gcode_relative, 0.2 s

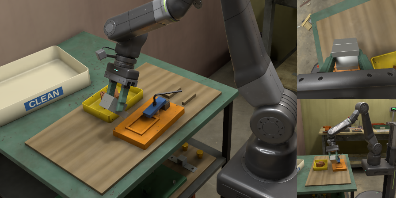R 500 181 132, -4 54 -84, 96 -20 -17, 50. Base. Camera -311 938 939, 54 -61 -58, -78 -62 -7

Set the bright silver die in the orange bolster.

G91 G1 X-25.1 Y-22.6 Z-4.5 A4.0 B-2.9 C5.7 S39.9
